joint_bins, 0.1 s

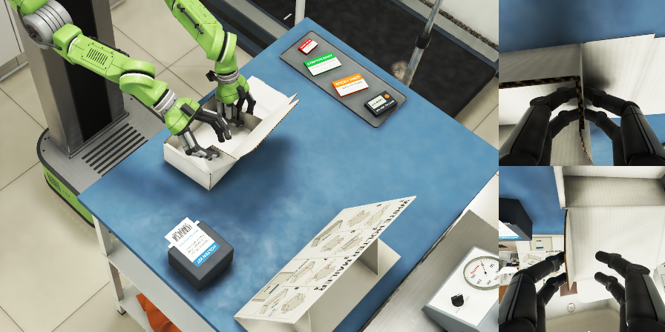R joints -5 -29 64 68 28 -53 -86, 635 -107 190, 82 24 -52, -23 97 8, 40, tips 19 -28 147, 18 28 147, -18 28 147, -18 -28 147. L joints -16 -4 27 75 25 -97 -46, 540 85 21, 32 0 -95, 3 100 1, 0, tips 19 7 140, 18 -6 143, -18 -6 140, -18 8 140. Torso joints 808. Base. Camera 1257 -805 1581, -32 43 -84, 73 68 7

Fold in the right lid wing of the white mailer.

133 134 125 124 156 118 112 76 128 128 128 128 128 128 128 128 128 128 128 128 128 128 128 128 128 128 128 0 128 128 128 128 128 128 128 128 128 128 128 128 128 128 128 128
